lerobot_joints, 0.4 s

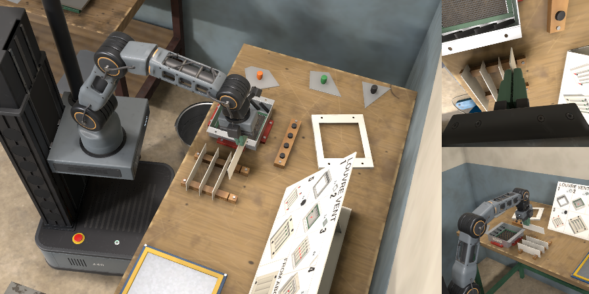R joints 17 18 78 1 76 88, 535 -141 122, 15 -3 -99, 96 -25 15, 1. Torso joints 313. Base. Camera 566 -1068 1386, -6 57 -82, 99 11 1
{"j1.pos": 16.8, "j2.pos": 17.5, "j3.pos": 78.1, "j4.pos": 0.8, "j5.pos": 75.7, "j6.pos": 87.8, "grip.pos": 1, "t1.pos": 313.4, "forward.pos": 0.0, "left.pos": 0.0, "turn_left.pos": 0.0}

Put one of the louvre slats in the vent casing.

{"j1.pos": 2.3, "j2.pos": 0.4, "j3.pos": 104.6, "j4.pos": -6.1, "j5.pos": 44.3, "j6.pos": 104.7, "grip.pos": 0, "t1.pos": 313.3, "forward.pos": -0.1, "left.pos": 0.0, "turn_left.pos": 0.0}
